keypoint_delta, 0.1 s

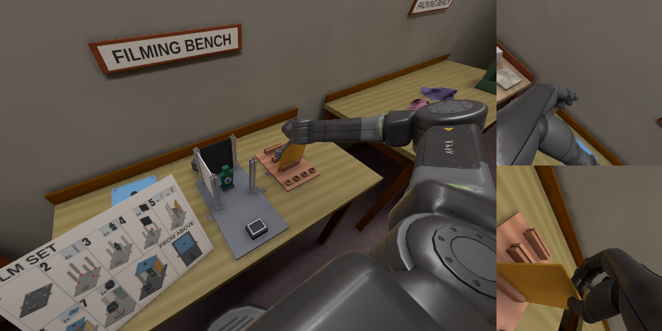R 197 506 638, 49 78 38, -52 -9 85, 16, tips 15 31 124, 24 63 125, 6 62 125, -10 40 66, -22 39 60. L -570 199 115, 31 34 89, 95 -12 -29, 96, tips 15 12 123, 21 -106 124, 4 -106 125, -13 -107 122, -28 -104 102. Base. Head -31 46. Camera 694, 0 72 69, 100 0 0

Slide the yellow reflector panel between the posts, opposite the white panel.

R502511501496500505502501494t500503500i500496500m500495500r500500500l500500500 L500500500500500500500500500 B500500500
